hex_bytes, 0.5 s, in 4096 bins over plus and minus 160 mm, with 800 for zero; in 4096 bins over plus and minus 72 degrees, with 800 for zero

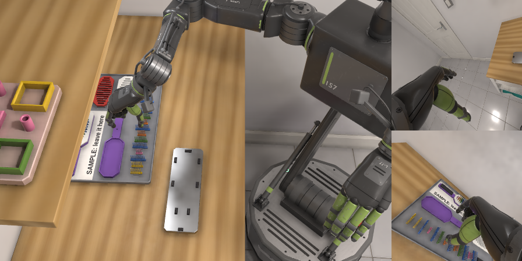R -212 980 788, 1 100 0, -100 1 -1, 43, tips 15 5 125, 15 83 125, 6 44 74, -10 40 66, -21 39 59. L 277 737 393, 0 100 0, 70 0 71, 96, tips 15 12 123, 21 -106 124, 4 -106 125, -13 -107 122, -28 -104 102. Base. Camera 1087, -1 79 61, 100 1 0

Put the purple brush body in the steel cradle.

86DA4C9AB7FF7FD8488BD80083780080080080080080E8008008008008008008008018047FE800800800000800800800800800800800800800800800800800800800800800800
